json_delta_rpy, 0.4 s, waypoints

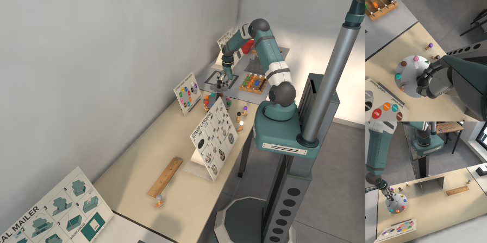R 391 -488 252, 60 -9 -80, -79 11 -61, 25, tips 16 25 124, 23 65 125, 6 66 125. Base. Camera 232 1128 1139, 20 -77 -61, -97 -26 1

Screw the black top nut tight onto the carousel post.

{"arm": {"position": {"x": 1.2, "y": 2.5, "z": -0.8}, "rotation": {"roll": 0.5, "pitch": 0.3, "yaw": -35.0}, "grip": 0.11, "thumb": {"thumb_x": 0.7, "thumb_y": 10.3, "thumb_z": -2.1}, "index": {"index_x": -0.4, "index_y": -4.3, "index_z": -1.9}, "middle": {"middle_x": -0.1, "middle_y": -5.3, "middle_z": -1.6}}}
